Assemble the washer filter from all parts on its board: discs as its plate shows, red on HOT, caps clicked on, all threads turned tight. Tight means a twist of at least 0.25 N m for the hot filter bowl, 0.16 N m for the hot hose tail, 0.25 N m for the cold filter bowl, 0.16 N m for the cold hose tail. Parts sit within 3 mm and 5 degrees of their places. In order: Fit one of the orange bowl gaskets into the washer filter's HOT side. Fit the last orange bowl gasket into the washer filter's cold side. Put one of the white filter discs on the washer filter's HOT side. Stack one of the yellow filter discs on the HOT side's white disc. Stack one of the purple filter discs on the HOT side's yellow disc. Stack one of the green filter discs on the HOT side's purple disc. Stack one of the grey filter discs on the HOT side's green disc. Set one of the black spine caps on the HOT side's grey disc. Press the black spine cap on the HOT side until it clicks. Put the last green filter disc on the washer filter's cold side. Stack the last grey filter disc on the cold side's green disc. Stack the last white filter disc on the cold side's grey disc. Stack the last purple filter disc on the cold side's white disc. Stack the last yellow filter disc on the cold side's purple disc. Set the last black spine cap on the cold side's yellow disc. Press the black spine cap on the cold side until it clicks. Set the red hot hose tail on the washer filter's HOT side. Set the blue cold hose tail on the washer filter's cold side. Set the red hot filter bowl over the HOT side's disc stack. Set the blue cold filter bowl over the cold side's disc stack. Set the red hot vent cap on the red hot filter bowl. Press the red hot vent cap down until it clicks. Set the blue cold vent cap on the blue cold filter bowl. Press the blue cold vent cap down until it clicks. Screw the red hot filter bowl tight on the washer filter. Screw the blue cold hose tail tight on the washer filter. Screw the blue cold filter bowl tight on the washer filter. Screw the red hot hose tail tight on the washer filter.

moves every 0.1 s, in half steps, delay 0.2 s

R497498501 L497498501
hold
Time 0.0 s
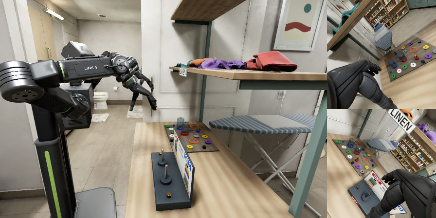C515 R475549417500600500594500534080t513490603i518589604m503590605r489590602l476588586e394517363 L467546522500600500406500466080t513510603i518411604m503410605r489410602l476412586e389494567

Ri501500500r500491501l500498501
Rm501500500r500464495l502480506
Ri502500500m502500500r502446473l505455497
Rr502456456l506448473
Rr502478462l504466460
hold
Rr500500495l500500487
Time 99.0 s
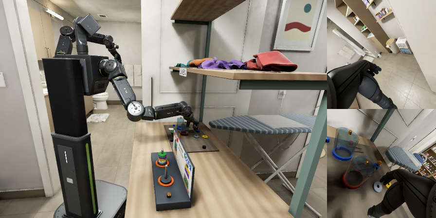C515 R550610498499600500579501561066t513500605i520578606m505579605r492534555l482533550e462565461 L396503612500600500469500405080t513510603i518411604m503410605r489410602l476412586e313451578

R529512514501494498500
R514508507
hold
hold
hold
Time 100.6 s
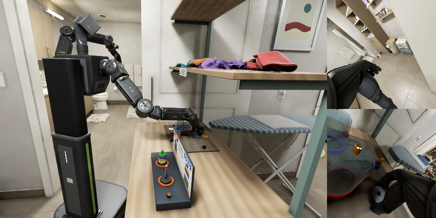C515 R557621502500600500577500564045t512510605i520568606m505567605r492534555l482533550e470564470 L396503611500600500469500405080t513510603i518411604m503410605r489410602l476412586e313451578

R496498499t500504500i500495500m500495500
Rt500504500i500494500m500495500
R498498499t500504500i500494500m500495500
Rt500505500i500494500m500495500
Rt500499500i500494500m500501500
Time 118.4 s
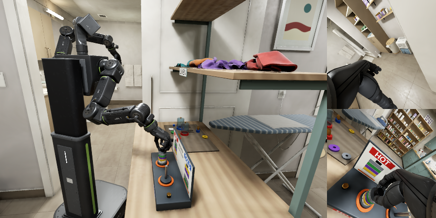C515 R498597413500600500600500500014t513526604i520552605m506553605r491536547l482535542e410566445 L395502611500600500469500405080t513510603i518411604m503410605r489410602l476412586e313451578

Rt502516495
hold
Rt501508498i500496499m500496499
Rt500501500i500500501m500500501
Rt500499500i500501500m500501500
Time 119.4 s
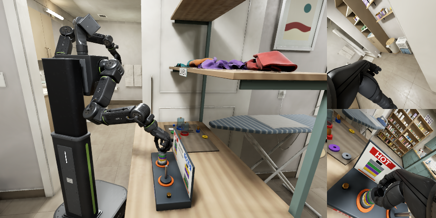C515 R498596414500600500600500500019t512523604i520555605m505556605r491536547l482535542e410566444 L395503611500600500469500405080t513510603i518411604m503410605r489410602l476412586e313451578

R518472498r500499504l501498505e509476475
R533484497l500499502e520474473
R536496493r500498503l500500501
R527506495r500498503l500500501
R516512497
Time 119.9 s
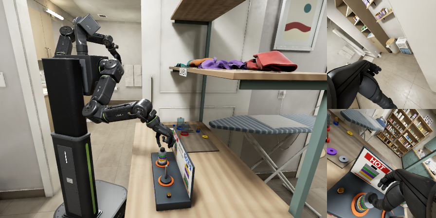C515 R502592413500600500600500500030t512518604i520560605m505561605r491534552l482533546e412562440 L395502611500600500469500405080t513510603i518411604m503410605r489410602l476412586e313451578

R504518499
R500520500r500501501l500500501
R497526501m501500500l500500501
R500530500t501500500l500500501
Rl501500501
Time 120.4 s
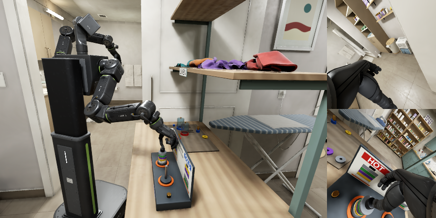C515 R503593413500600500600500500029t511519604i520560605m505561605r491533555l481533548e414562440 L395503612500600500469500405080t513510603i518411604m503410605r489410602l476412586e313451578

Rt502500501r500500501
Rt503499502l501500501
hold
hold
R503512499t504498502
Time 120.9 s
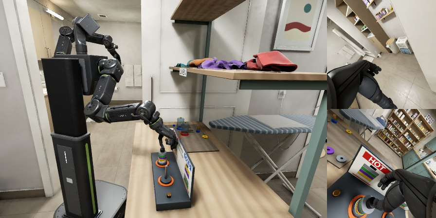C515 R503594413499600499600501500029t511519604i520560605m506561605r491533556l482533549e415561440 L394503612500600500469500405080t513510603i518411604m503410605r489410602l476412586e313451578

R501498498
R496492499
R487488502t504498501
R473490505
R459494507t501500500
R464508507t498501499e473514518
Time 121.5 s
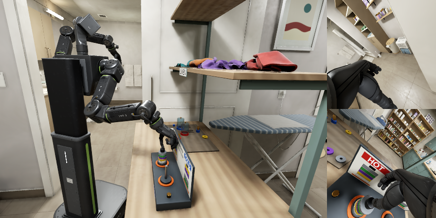C515 R503593413499600500600501500031t515517605i520560605m506561605r491533556l482533549e413561440 L396502611499600500469500405080t513510603i518411604m503410605r489410602l476412586e313451578

R475518504e486520523
R489526502e500524523
R496526501e507522522
Re507516515
hold
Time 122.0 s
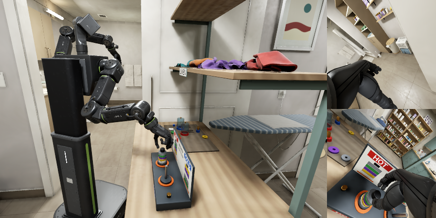C515 R498595414500600500600500500030t513518605i520560605m506561605r491533556l482533549e410565444 L395502611500600500469500405080t513510603i518411604m503410605r489410602l476412586e313451578

R498502499
hold
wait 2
Rt499505500i500496500m500496500
hold
Rm500496500
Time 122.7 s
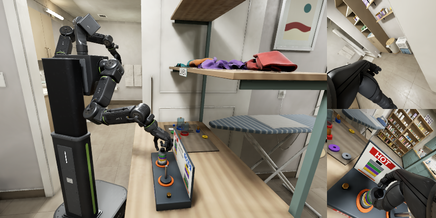C515 R498597414500600500600500500028t513519604i520560605m506560605r491533556l482533549e410566445 L395503611500600500469500405080t513510603i518411604m503410605r489410602l476412586e313451578

Rt500504500i500496500m500496500
R500496500t500504500m500496500
R500490500t500501500i500501500m499500500
R500478500t501505499i499500500m499499500r500500498l500500499
R498470499m500499499l500500498e493484485
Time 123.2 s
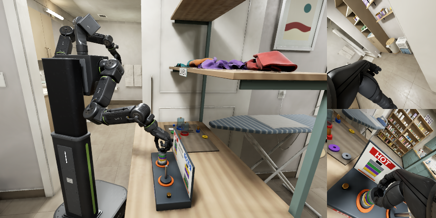C515 R498596414500600500600500500018t512523605i520554605m506555605r491533556l482533549e410566445 L395503611500600500469500405080t513510603i518411604m503410605r489410602l476412586e313451578

R498474499t501507498i500497499m500497499r500500497e493484485
Ri500497500l500500498e493488489
Rr500500498l500500498
Rt499497501i501501501m500500501r500500502l500499503
Rt499498501m500501501
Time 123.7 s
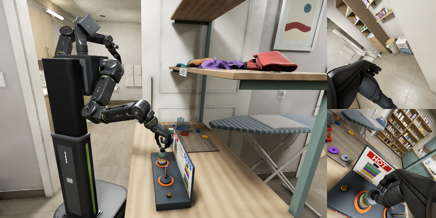C515 R498593413500600500600500500010t513529603i519553605m505553604r491533553l482533547e409563443 L395503611500600500469500405080t513510603i518411604m503410605r489410602l476412586e313451578

Rt500502500i500499500m500499500r500501501l500500501
R498494499t500491501i500506500m500507500r500501501l500500501
R498488499t500485501i500512500m500512500
R497480509500496500500t500480501i500517500m500517501r500500501
R491474525500490500500t500480500i500518500m500518500e501510509
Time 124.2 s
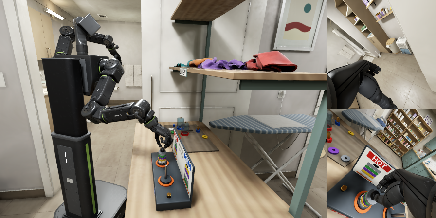C515 R498592413500600500600500500017t513525604i520556605m505556605r492534555l482533549e409563442 L395503611500600500469500405080t513510603i518411604m503410605r489410602l476412586e313451578

R486474548500484500500t500484500i500515500m500515500e501526528
R481480574500476500500i500509500e500540542
R480490601500472500500e488536542
R483498621500468500500e477526536
R488506633500468500500e471516528
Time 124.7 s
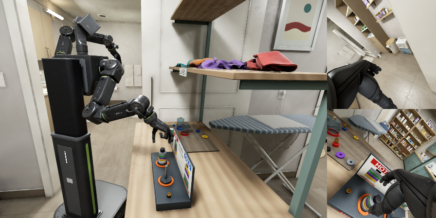C515 R495588423500600499599500511065t513500605i520578606m505578605r492534555l482532550e409568447 L395503611500600500469500405080t513510603i518411604m503410605r489410602l476412586e313451578

R492512639502468501500e472508520
R496518640502470501500e472494503
R502522640503472499500e476480485
R507524640503476499500e485470469
R511528639503478499500e503466461
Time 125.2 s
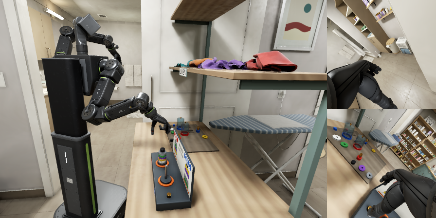C515 R494590448500600499596500530066t513500605i520578606m505578605r492534555l482532550e403569450 L395503611500600500469500405080t513510603i518411604m503410605r489410602l476412586e313451578

R515530639502482501500e526468456
R520534638502484501500e547472457
R524536638504488501500e564492474
R529538635504490499500
R536540633503494499500e583534522
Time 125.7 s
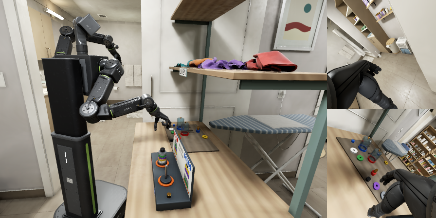C515 R497596475500600499591501542066t513500605i520578606m505578605r492534555l482532550e408563443 L395503611500600500469500405080t513510603i518411604m503410605r489410602l476412586e313451578

R544540630e597528521
R550542625500502500500e613514516
R557546617500508500500e614516527
R560544603501512498500e599528549
R559542586501514498500
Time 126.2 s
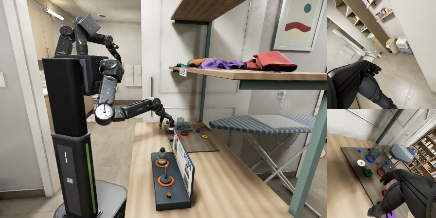C515 R505604501500600500590501544066t513500605i520578606m505578605r492534555l482532550e428568447 L395503612500600500469500405080t513510603i518411604m503410605r489410602l476412586e313451578

R551532566501514498500
R541524546501514498500
R529516527
R519510513501506498500
hold
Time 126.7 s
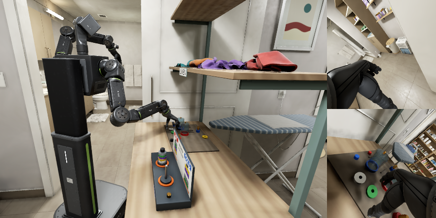C515 R516612516500600500593500536066t513500605i520578606m505578605r492534555l482532550e439574458 L396503612500600500469500405080t513510603i518411604m503410605r489410602l476412586e313451578

R504502501
hold
hold
hold
hold
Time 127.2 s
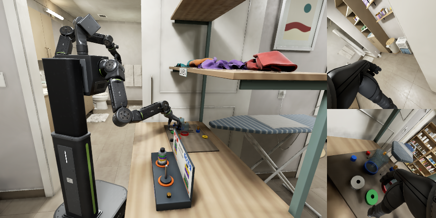C515 R518613517501600500594500534066t513500605i520578606m505578605r492534555l482532550e440575459 L396503611500600500469500405080t513510603i518411604m503410605r489410602l476412586e313451578

hold
hold
R497496497
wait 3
R496512499t500501500i500498500m500497500
R496526499501500503500t500503500i500496500m500495500
R496536499i500496500m500495500
R496534499t500503500i500496500m500495500
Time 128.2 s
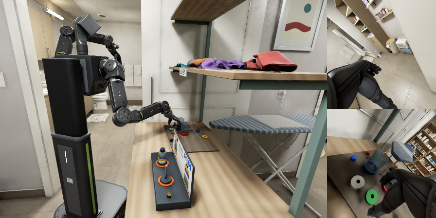C515 R518614517501600500594500534064t513500605i520577606m505577605r492534555l482532550e440575459 L396503611500600500469500405080t513510603i518411604m503410605r489410602l476412586e313451578

R496528499t500503500i500496500m500495500
R496520499i500496500m500495500
R498512499t500503500i500496500m500495500
Rt500503500i500496500m500495500
Ri500495500m500495500
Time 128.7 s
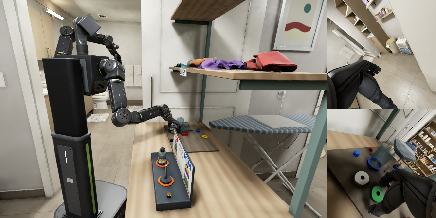C515 R518620517499600500594501534053t513504605i520571605m505569605r492534555l482532550e439576460 L396503611500600500469500405080t513510603i518411604m503410605r489410602l476412586e313451578

Rt500503500i500495500m500495500
Rt500503500i500495500m500495500
Rt500504500i500495500m500495500
Ri500495500m500495500
Rt500504500i500494500m500495500
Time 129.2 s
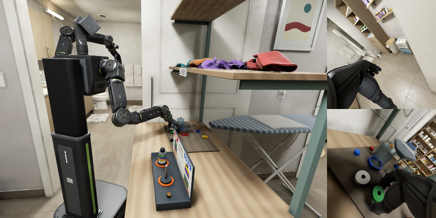C515 R518620517499600500594501534042t513508605i520564606m505562605r492534555l482532550e439576461 L396503611500600500469500405080t513510603i518411604m503410605r489410602l476412586e313451578

Rt500505500i500494500m500495500
Rt500505500i500494500m500495500
Rt500501500i500494500m501500500
Rt500509499i499496499m500497499
R497494497t501518497i499493498m500493497r500500497l501501498
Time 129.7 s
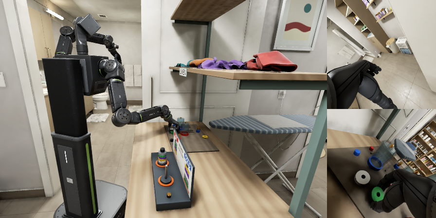C515 R518620517499600500594500534032t513512605i520557606m505556606r492534555l482532550e439576461 L396503611500600500469500405080t513510603i518411604m503410605r489410602l476412586e313451578

R496486494t502522495i499492497m499491496
R491474484t501517497i499493498m500493497
R485460469t501518496i499490497m500490497r500500498l501500498
R476450447t501518496r500500498
R465446424500498500500t501519496r500500498l500500498
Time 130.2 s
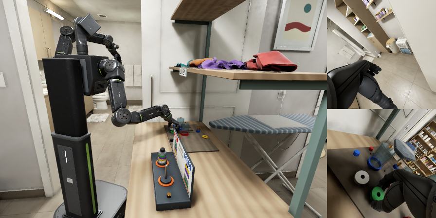C515 R517618516499600500594501534030t513514605i520556606m505556605r492534553l482533548e438575458 L396503612500600500469500405080t513510603i518411604m503410605r489410602l476412586e313451578

R458444401t502522495i498489497m499488496r500500498l500500498
R453446386500500500500t502524494i498488496m499488495r500500498
R451450377500502500500t502525494m499487495r500500498l500500498
R452454371500506500500r500501498
R455458368498508499500l500501498
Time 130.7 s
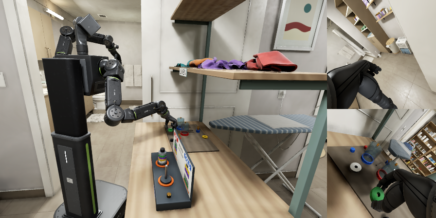C515 R510607497500600501594500534029t513514605i521555605m505555606r492534550l482533545e427566444 L396503611500600500469500405080t513510603i518411604m503410605r489410602l476412586e313451578

R455460366498508499500
R460462365500510500500e414444466
R462464364500512500500t503526494r500501499l500501499e418454480
R465468363500512500500e429432471
R466470361500514500500e440420466
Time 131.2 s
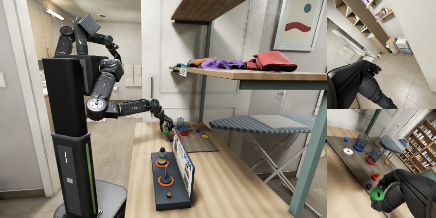C515 R502600473500600500596500530029t513513605i521555605m505555606r492535548l482534543e411554434 L395503611500600500469500405080t513510603i518411604m503410605r489410602l476412586e313451578

R470470361500514500500e447432475
R474470360500516500500e454460493
R479470359498516499500e463480502
R483472359498516499500e478490503
R488474358498516499500e489494501
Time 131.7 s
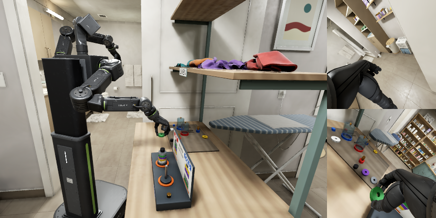C515 R496594446500600501598500520029t514513605i521555605m505555606r492536547l482535542e400543431 L395503611500600500469500405080t513510603i518411604m503410605r489410602l476412586e313451578

R492476358500518500500e504506501
R497478357500516500500e521524505
R502480359498516499500e539542509
R510482360498514499500e561548508
R516486362497514501500e580546507
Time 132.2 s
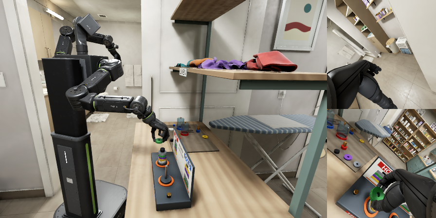C515 R495589417500600501600500509029t514513605i521555605m505555606r492536547l482535542e401545431 L395502611500600500469500405080t513510603i518411604m503410605r489410602l476412586e313451578

R521490372499512502500e590526497
R523494390e586504490
R524496413500506500500
R520498435
R517498457497504501500
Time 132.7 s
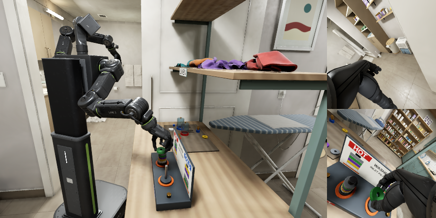C515 R498586391500600501600500502029t514513605i521555605m505555606r492536547l482535542e417549430 L396502611500600500469500405080t513510603i518411604m503410605r489410602l476412586e313451578

R510498476
R505498487
R502500494498502499500
hold
hold
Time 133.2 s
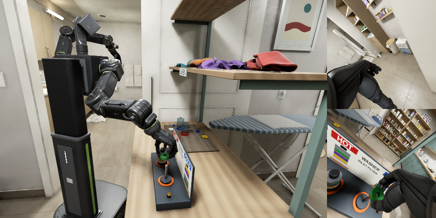C515 R501586384499600501600501500029t514513605i521555605m505555606r492536547l482535542e422546429 L396502611500600500469500405080t513510603i518411604m503410605r489410602l476412586e313451578

R497498501
hold
R499498502
R504500501
R508506501
R508520501
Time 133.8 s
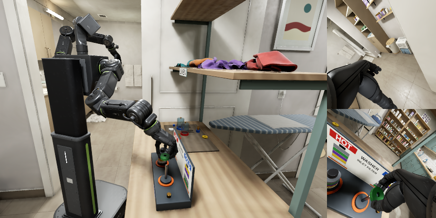C515 R501586383500600500600500499029t514513605i521555605m505555606r492536547l482535542e422547429 L395502611500600500469500405080t513510603i518411604m503410605r489410602l476412586e313451578

R506534500
R502538501
R499536502
R497528501
R497522501
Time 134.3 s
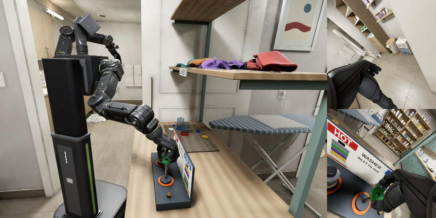C515 R503592383500600500600500499029t514513605i521555605m505555606r492536547l482535542e425548430 L396502611500600500469500405080t513510603i518411604m503410605r489410602l476412586e313451578

R498520499
R498522499
R498536499
R497552501
R497564501
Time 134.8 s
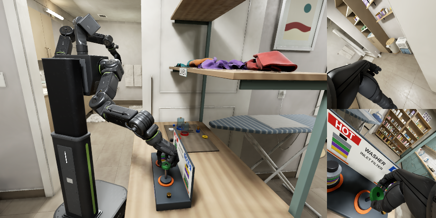C515 R503597383500600500600500499029t514513605i521555605m505555606r492536547l482535542e426550431 L395502611500600500469500405080t513510603i518411604m503410605r489410602l476412586e313451578

R499566502
R499554502
R497538501
hold
hold
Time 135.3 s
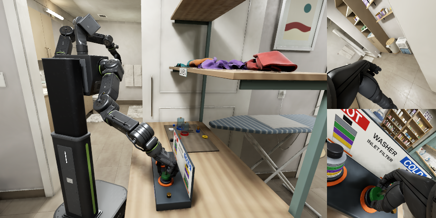C515 R503609383500600501600500499029t514513605i521555605m505555606r492536547l482535542e429553434 L396502611500600500469500405080t513510603i518411604m503410605r489410602l476412586e313451578

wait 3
Rt501513498i498494499m500493498
R500500500500498500500t500501500i500500501m500499500
Rt500499500i500501500m500501500
R498498499500500500500t500499500i500501500m500502500
R497490501t500499500i500502499m500502500
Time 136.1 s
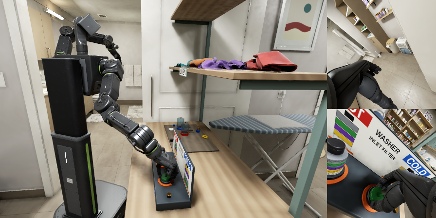C515 R503610383500600500600500500032t514511605i521556606m506556606r492536547l482535542e430554434 L395503611500600500469500405080t513510603i518411604m503410605r489410602l476412586e313451578

R497476501t500498500i500503500m500503500
R494454504t500494499i500511499m500511499r500500501l500499503
R492432510500498500500t499490499i500515500m500516499r500499505e472496497
R488410523500496500500t499487500i499518500m500518500l500498505e460500499
R486394540500494500500t499492500r500499503l500499502e454500499
